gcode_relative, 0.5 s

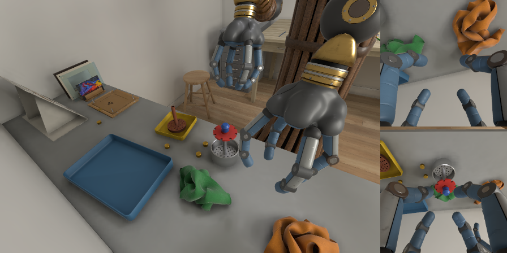R 615 -35 266, 40 15 -91, 50 79 35, 60, tips 0 -40 179, 40 0 179, 0 40 179, -40 0 179. L 795 209 224, 42 -2 -91, -52 81 -26, 89, tips 0 55 179, 54 0 179, 0 -54 179, -54 0 178. Camera 1059 283 564, -46 -60 -66, -73 68 -12

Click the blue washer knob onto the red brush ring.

M2
